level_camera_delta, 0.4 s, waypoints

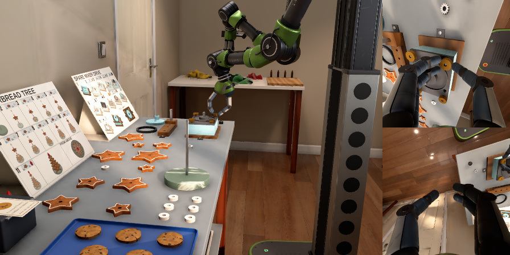R 194 139 1975, -3 100 4, -34 3 -94, 27, tips 0 -23 145, 12 21 146, -12 21 146. L 117 363 1721, -30 95 5, 94 31 -17, 20, tips 0 19 145, 12 -18 146, -12 -18 146. Base. Camera 1302, 0 25 97, 100 -1 0

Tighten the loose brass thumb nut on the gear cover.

R500500500500500500501t500500500i500500500m500500500 L499500505500371499499t500500500i500499500m500499500 B500500500
